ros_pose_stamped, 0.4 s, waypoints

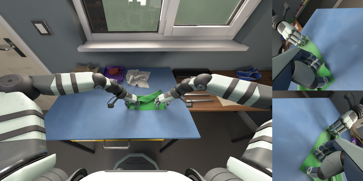R 432 -161 833, -1 0 -100, 1 100 0, 30, tips 13 18 104, 18 60 105, 3 60 105, -10 60 102. L 431 26 833, 0 0 -100, 0 100 0, 30, tips 13 -17 105, 18 -60 105, 3 -60 105, -10 -60 102. Base. Head 0 49. Camera 131 0 1329, 66 0 -75, 0 -100 0
right_pose: {position: {x: 0.4322, y: -0.1610, z: 0.8326}, orientation: {x: -0.003, y: -1.000, z: 0.001, w: 0.003}}
right_gripper: {position: 0.0302}
right_thumb: {thumb_x: 0.0126, thumb_y: 0.0176, thumb_z: 0.1045}
right_index: {index_x: 0.0178, index_y: 0.0605, index_z: 0.1050}
right_middle: {middle_x: 0.0034, middle_y: 0.0602, middle_z: 0.1049}
right_ring: {ring_x: -0.0103, ring_y: 0.0599, ring_z: 0.1019}
left_pose: {position: {x: 0.4306, y: 0.0258, z: 0.8329}, orientation: {x: 0.000, y: 1.000, z: -0.002, w: 0.002}}
left_gripper: {position: 0.0303}
left_thumb: {thumb_x: 0.0126, thumb_y: -0.0170, thumb_z: 0.1045}
left_index: {index_x: 0.0176, index_y: -0.0600, index_z: 0.1054}
left_middle: {middle_x: 0.0032, middle_y: -0.0598, middle_z: 0.1052}
left_ring: {ring_x: -0.0104, ring_y: -0.0599, ring_z: 0.1022}
base: {forward: 0.0000, left: 0.0000, turn_left: 0.000}
head: {pan: 0.001, tilt: 0.849}

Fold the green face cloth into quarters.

right_pose: {position: {x: 0.4318, y: -0.1576, z: 0.8285}, orientation: {x: -0.003, y: -1.000, z: 0.002, w: 0.005}}
right_gripper: {position: 0.0184}
right_thumb: {thumb_x: 0.0124, thumb_y: 0.0241, thumb_z: 0.1045}
right_index: {index_x: 0.0178, index_y: 0.0555, index_z: 0.1050}
right_middle: {middle_x: 0.0033, middle_y: 0.0536, middle_z: 0.1050}
right_ring: {ring_x: -0.0103, ring_y: 0.0523, ring_z: 0.1019}
left_pose: {position: {x: 0.4305, y: 0.0221, z: 0.8294}, orientation: {x: 0.000, y: 1.000, z: -0.002, w: 0.000}}
left_gripper: {position: 0.0171}
left_thumb: {thumb_x: 0.0125, thumb_y: -0.0236, thumb_z: 0.1046}
left_index: {index_x: 0.0176, index_y: -0.0525, index_z: 0.1055}
left_middle: {middle_x: 0.0032, middle_y: -0.0519, middle_z: 0.1053}
left_ring: {ring_x: -0.0104, ring_y: -0.0520, ring_z: 0.1022}
